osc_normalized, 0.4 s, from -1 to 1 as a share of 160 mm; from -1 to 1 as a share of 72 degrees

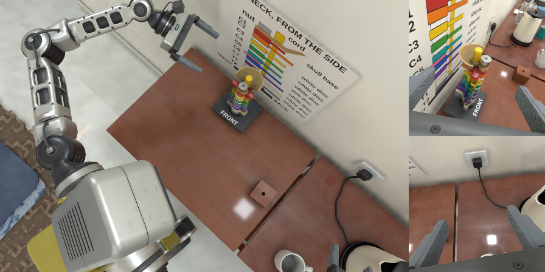R 451 -415 356, 65 20 -73, 29 -96 0, 80. L 525 241 334, 42 -80 -42, -89 -47 0, 110. Base. Camera 253 -97 1117, 14 18 -97, 79 -61 0

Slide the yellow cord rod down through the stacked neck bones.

done
